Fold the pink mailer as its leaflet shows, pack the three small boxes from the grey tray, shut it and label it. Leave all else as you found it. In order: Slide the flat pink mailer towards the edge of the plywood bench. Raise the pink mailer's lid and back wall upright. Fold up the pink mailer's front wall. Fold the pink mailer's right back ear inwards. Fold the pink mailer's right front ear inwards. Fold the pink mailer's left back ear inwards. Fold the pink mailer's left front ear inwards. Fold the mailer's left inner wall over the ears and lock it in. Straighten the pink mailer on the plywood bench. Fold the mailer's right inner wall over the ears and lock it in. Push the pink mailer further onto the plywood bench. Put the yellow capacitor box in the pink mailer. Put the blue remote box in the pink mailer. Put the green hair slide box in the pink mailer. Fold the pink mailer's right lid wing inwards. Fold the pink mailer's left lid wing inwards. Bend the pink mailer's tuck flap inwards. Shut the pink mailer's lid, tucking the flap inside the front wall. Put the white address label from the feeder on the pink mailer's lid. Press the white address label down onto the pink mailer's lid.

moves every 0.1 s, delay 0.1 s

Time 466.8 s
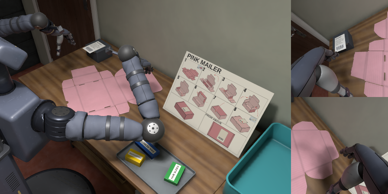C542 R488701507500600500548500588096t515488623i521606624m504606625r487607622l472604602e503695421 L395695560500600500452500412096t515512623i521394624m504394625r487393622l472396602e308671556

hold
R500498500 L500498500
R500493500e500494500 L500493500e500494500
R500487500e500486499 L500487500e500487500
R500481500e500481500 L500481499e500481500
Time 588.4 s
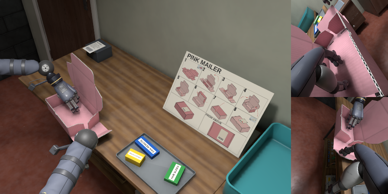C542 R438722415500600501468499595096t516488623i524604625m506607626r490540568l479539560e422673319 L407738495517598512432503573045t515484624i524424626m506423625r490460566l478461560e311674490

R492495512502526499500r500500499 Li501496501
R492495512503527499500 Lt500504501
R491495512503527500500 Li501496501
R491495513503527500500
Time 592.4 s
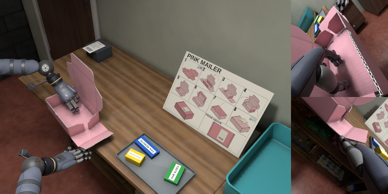C542 R418747415508599510559487580028t556604574i526641601m505654602r482644598l460623585e413687313 L407738495517598512431503573046t515484624i524423625m506423625r490460566l478461560e311674490

R506470501496486503500i500503497 Lt501502501
R506472501496484503500
R506474503496483502500i501503496
R506476505496482502500i502503496
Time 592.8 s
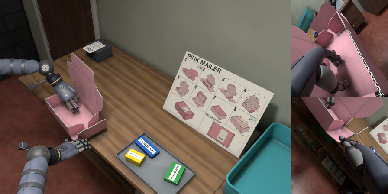C542 R420734415503600505542495591029t556604574i525641600m505654602r482644598l460623585e418675311 L407738495517598513431503573046t515484625i524423625m506423625r490460566l478461560e311674490

R506479507497482502500i503502496 Li501496500
R506483509498482501500i503502496
R505486512498481501500i504503495
R504488514499481501500i503501498 Lt501503500
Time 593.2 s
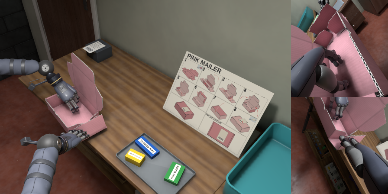C542 R423725417501600501516499599029t556604574i526642597m505654602r482644598l460623585e421670313 L407738495517598513431502573046t515484625i524422625m506423625r490460566l478461560e311674490

R503489516499481500500i503502497 Li501496501
R500490520499481500500i499499502
R497492526500481500500i498498503
R497496522500486500500
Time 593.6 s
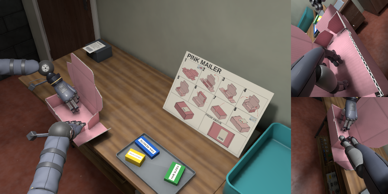C542 R423719425500600500487500599030t556604574i528644595m504653602r482644598l460623585e423672321 L407738495517598513432503573046t515484624i524423625m506423625r490460566l478461560e311674490

R499499511i499500501
R507502498500497500500
R517504487500495500500
R524506480500494500500
